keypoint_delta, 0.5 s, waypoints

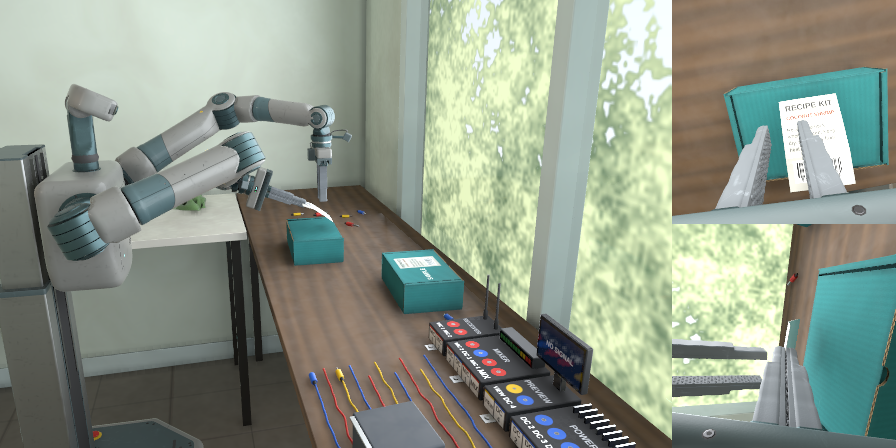R -115 486 1787, 93 36 8, -35 93 -6, 0. L -49 477 1834, 0 100 0, 17 0 -99, 30. Base. Camera 655, 0 30 95, 100 1 0

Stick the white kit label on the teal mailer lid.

R495545500500500500500500500 L505550475500500500500500500 B500500500
